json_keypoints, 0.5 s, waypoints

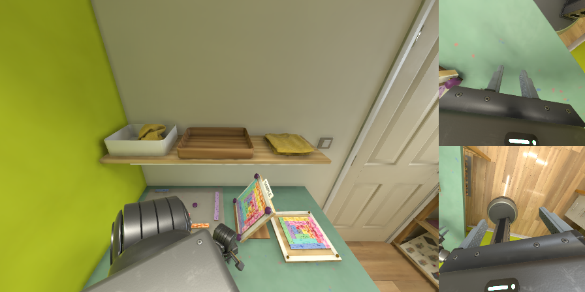R 458 -279 454, 0 0 -100, 0 -100 0, 110. L 275 361 68, 0 0 -100, -100 1 0, 35. Base. Head 61 28. Camera 93 79 849, 43 77 -47, 87 -49 0
{"right": {"points": [457.7, -279.1, 574.2, 457.8, -214.1, 454.2, 457.8, -344.1, 454.2]}, "left": {"points": [274.1, 360.7, 188.3, 247.4, 361.1, 68.2, 302.0, 360.6, 68.4]}, "base": [0.0, 0.0, 0.000], "head": [1.063, 0.488]}

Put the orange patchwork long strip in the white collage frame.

{"right": {"points": [458.4, -278.8, 574.0, 458.5, -213.9, 453.9, 458.5, -343.9, 454.0]}, "left": {"points": [253.8, 505.3, 188.3, 231.0, 490.2, 68.3, 276.6, 520.3, 68.3]}, "base": [-0.1, 0.0, 0.000], "head": [1.061, 0.490]}
